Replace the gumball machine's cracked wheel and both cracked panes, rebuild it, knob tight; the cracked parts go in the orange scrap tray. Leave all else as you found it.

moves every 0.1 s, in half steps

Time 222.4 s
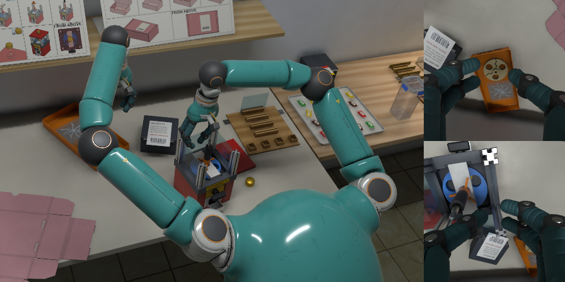C544 R521756520491600497411490455014t500484645i512515646m488515647e598709535 L463750536500600500416500445031t500525645i512476647m488476646e462717466

R516492587502536503500e535498517
R524502588502536503500e535506522
R530510586502536503500e539508524
R535514584500536504500e543506524
R538518580500534504500
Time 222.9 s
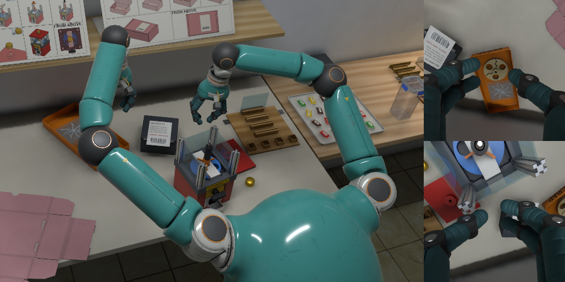C544 R528757544487599501402487487014t500484645i512515646m488515647e609710540 L463750536500600500416500445031t500525645i512476647m488476646e462717466

R539522579502534503500
R539524579502536503500
R541526578501536502500
R542528575501536502500
R544528574502536503500e537510514
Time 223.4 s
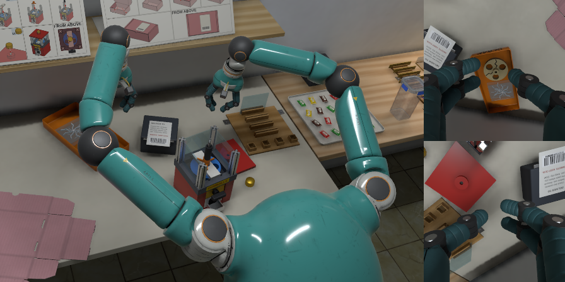C544 R538763563486599506403485517014t500484645i512515646m488515647e620714546 L463750536500600500416500445031t500525645i512476647m488476646e462717466

R544530574502534503500e536510512
R543530572502534503500
R543532572502536503500
R544532574502536503500
R545532573502536503500
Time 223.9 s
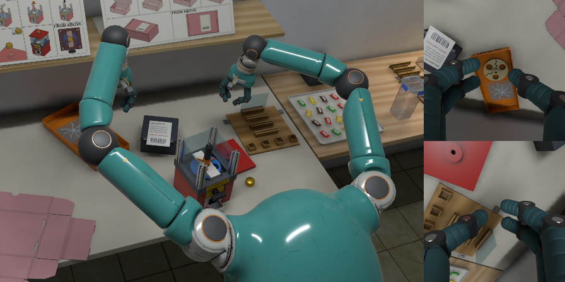C544 R551772586486598513416481551014t500484645i512515646m488515647e628719550 L463750536500600500416500445031t500525645i512476647m488476646e462717466

R544532571500534504500
R545534573500534504500e514518508
R543534572502536503500e508518507
R543534572502536503500e504520507
R543534572502536503500
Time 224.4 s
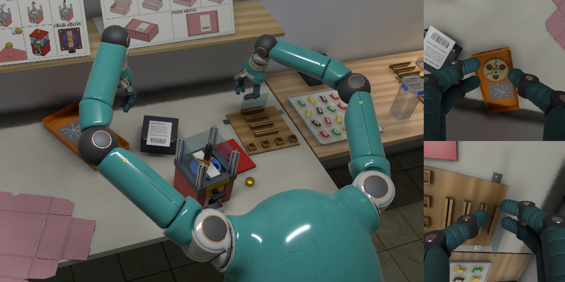C544 R563781604487598518436478574014t500484645i512515646m488515647e632725552 L463750536500600500416500445031t500525645i512476647m488476646e462717466

R541532569501534502500
R537532566501532502500
R531526556502526503500
R521516538501518502500
R512508521501510502500
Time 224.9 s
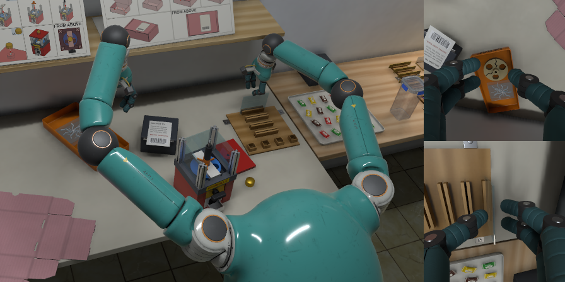C544 R573789622491597522462477589014t500484645i512515646m488515647e628732554 L463750536500600500416500445031t500525645i512476647m488476646e462717466

hold
R501500502
hold
R500500500
R503506501
R507518505
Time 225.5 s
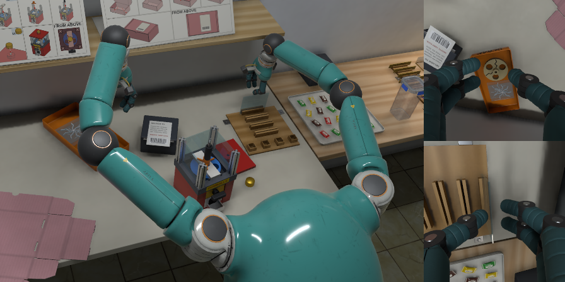C544 R574789623490597522463476590014t500484645i512515646m488515647e628732554 L463750536500600500416500445031t500525645i512476647m488476646e462717466

R511532508
R509542509
R504544507
R500536504
R499524503
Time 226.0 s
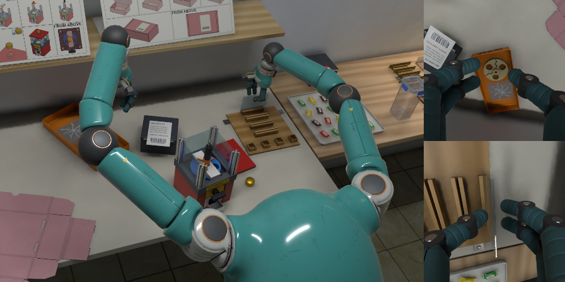C544 R576800625491597522463476590014t500484645i512515646m488515647e629738555 L463750536500600500416500445031t500525645i512476647m488476646e462717466

hold
hold
hold
Rt500504501i500496501m500494500
hold
Rt500504500i500496500m500494499
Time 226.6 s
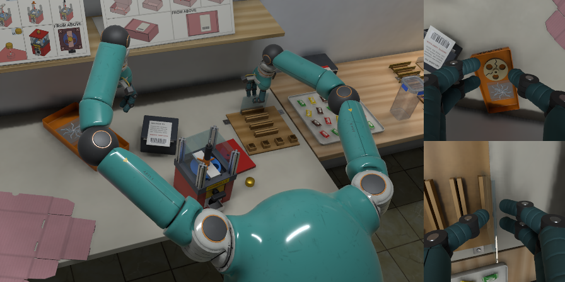C544 R576801625491597522463476590009t500486646i512513647m488512647e629738555 L463750536500600500416500445031t500525645i512476647m488476646e462717466

Rt500505500i500494500m500494500
Rt500506500i500494500m500494500
Rm500495500
Rt500503499i500498499m500497499
Rt500508495i500494496m500493496
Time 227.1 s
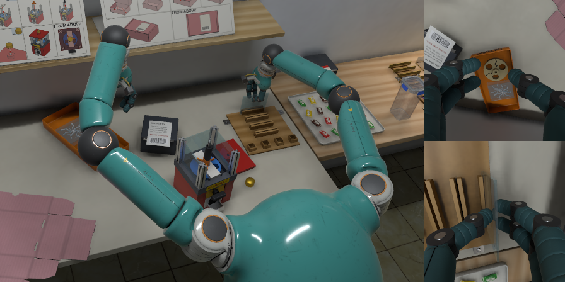C544 R576801625491597522463476590000t500490647i512508648m488507648e629738555 L463750536500600500416500445031t500525645i512476647m488476646e462717466

Rt500514492i500489494m500488494
Rt500516491i500488494m500487493
hold
R500494500t500515493e496490500
R502484499
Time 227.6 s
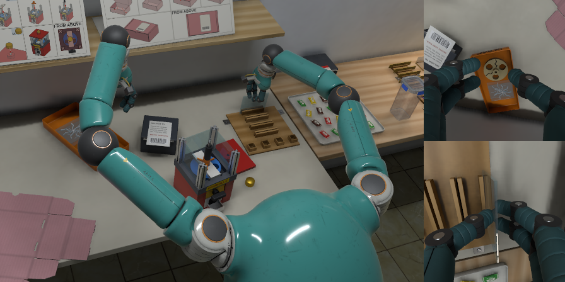C544 R576801625491597522463476590000t500492645i512507646m488506646e628738555 L463750536500600500416500445031t500525645i512476647m488476646e462717466

R501472497
R501464497
R497456486
R492446465499498498500
R487440443
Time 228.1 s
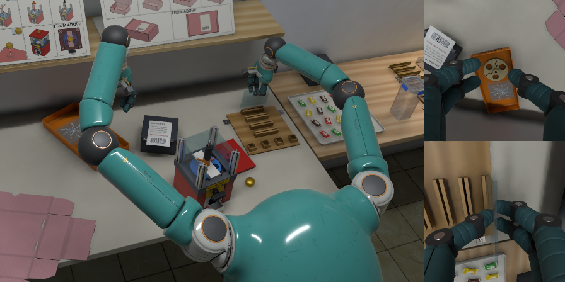C544 R575792623491597522463476590000t500492645i512507646m488506646e631731554 L463750536500600500416500445031t500525645i512476647m488476646e462717466

R483438425496498497500
R481438417496496497500e528448484
R480440415496494497500e523450483
R480440415e518456483
R483442416496496497500e511458483
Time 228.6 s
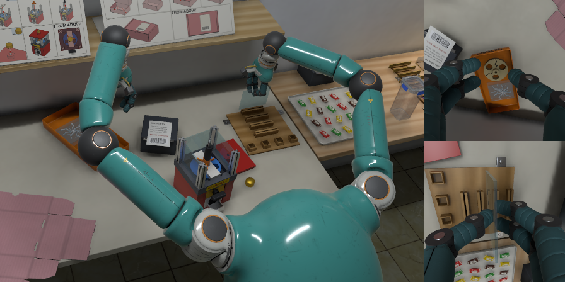C544 R570773599492598520459479589000t500492645i512507646m488506646e639718550 L463750536500600500416500445031t500525645i512476647m488476646e462717466

R483438416495496498500
R481440417495496498500
R480442415496496497500
R479444413496496497500
R479446413496496497500e488462479
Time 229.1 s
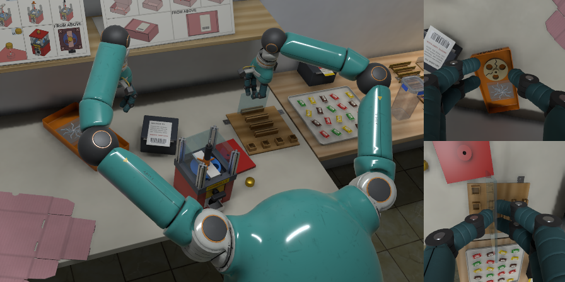C544 R565758578493598517456482588000t500492645i512507646m488506646e639708545 L463750536500600500416500445031t500525645i512476647m488476646e462717466

R479448413496496497500e487462477
R475452411495496498500e483466477
R472456408495496498500e478468478
R469460407496496497500e473468476
R466468407497496499500e466480484
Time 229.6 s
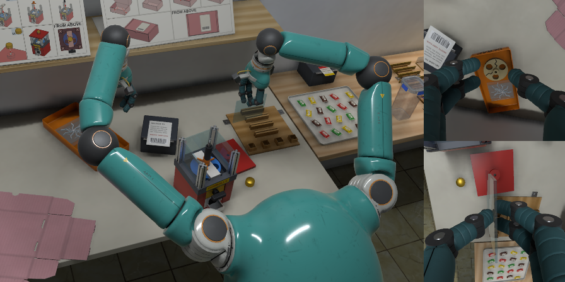C544 R558745553494599513452485587000t500492645i512507646m488506646e634698538 L463750536500600500416500445031t500525645i512476647m488476646e462717466

R464476406497496499500e458492491
R462482407496496497500e453488485
R457488407496496497500e450480475
R455494406495496498500e443490479
R453502407495496498500e436502483
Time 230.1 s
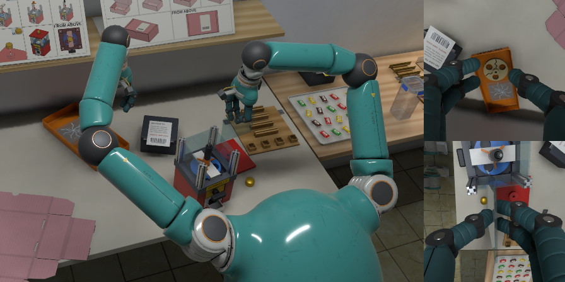C544 R546739525495599510448489585000t500492645i512507646m488506646e621694533 L463750536500600500416500445031t500525645i512476647m488476646e462717466

R449508409497496499500e433500478
R450510414497496499500e435494470
R453512419497496499500e435506474
R462514436497498499500e443518484
R475510459497498499500
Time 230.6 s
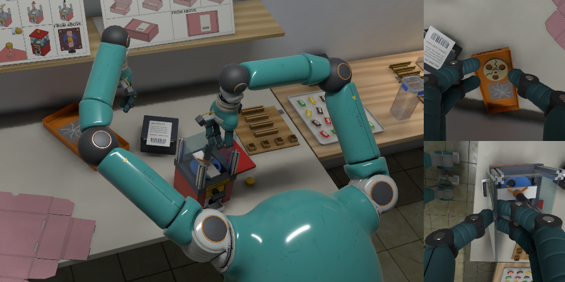C544 R533742502496600508446491583000t500492645i512507646m488506646e603696527 L463750536500600500416500445031t500525645i512476647m488476646e462717466

R486504478
hold
hold
R501500502
hold
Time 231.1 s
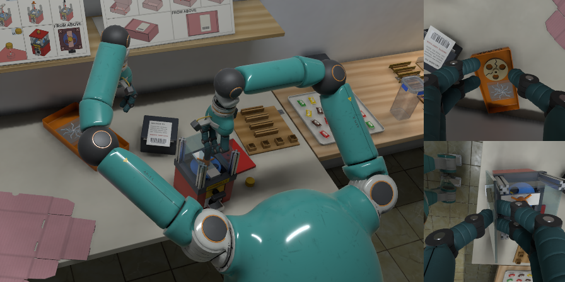C544 R531743499496600507445492583000t500492645i512507646m488506646e600696526 L463750536500600500416500445031t500525645i512476647m488476646e462717466

R503500505
R506500515504498500500
R512502530508496498500
R516504546512496498500
R516506546512496498500
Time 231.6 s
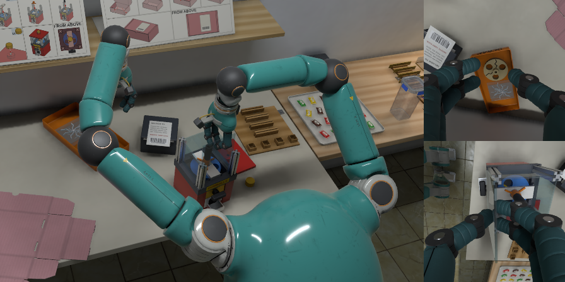C544 R534743506497599512443488581000t500492645i512507646m488506646e603697528 L463750536500600500416500445031t500525645i512476647m488476646e462717466

R512508530510496497500
R506508515
Rt500515492i500490496
hold
hold
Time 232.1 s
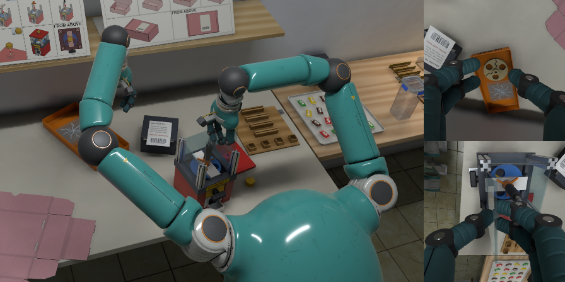C544 R536745510498599516442485580000t500492645i512507646m488506646e604697529 L463750536500600500416500445031t500525645i512476647m488476646e462717466

hold
R499502498
R500506500
R500510500
R499510498
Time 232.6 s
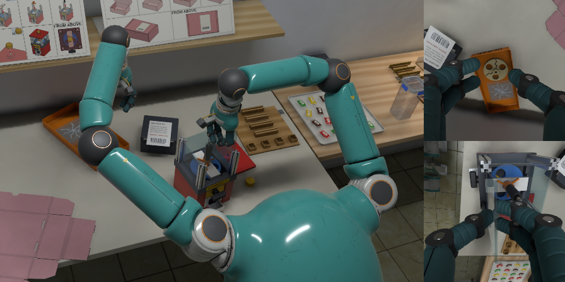C544 R536746510498599516442485580000t500492645i512507646m488506646e604698530 L463750536500600500416500445031t500525645i512476647m488476646e462717466

R498508497
R496508497
R497510499
R503508501499500503500
R506506503497500506500
